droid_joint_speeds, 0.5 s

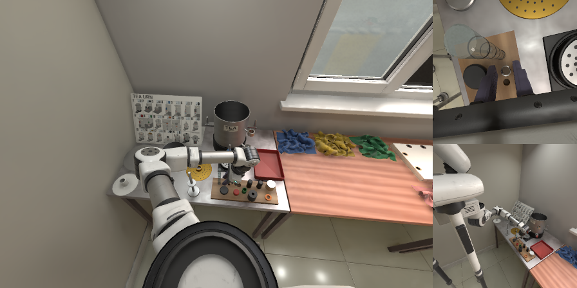R joints -35 77 110 115 118 101 -165, 626 -80 48, 7 40 -91, 98 -17 0, 26. Torso joints 673. Base. Camera 248 -6 743, 67 -5 -74, -8 -100 0

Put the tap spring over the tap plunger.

[0.01, -0.03, 0.03, -0.04, 0.02, -0.03, 0.01, 0.80, 0.000, 0.000, 0.000, 0.000]
